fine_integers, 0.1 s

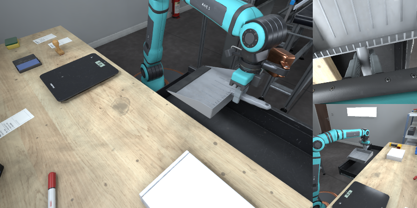R 249 705 961, 0 0 -100, -100 0 0, 22. Camera 756 870 1407, -45 -54 -71, -74 67 -5
24878,70500,96088,-22201,22163,31,2174

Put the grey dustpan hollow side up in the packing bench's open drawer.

25079,70581,91273,-22241,22217,-67,36
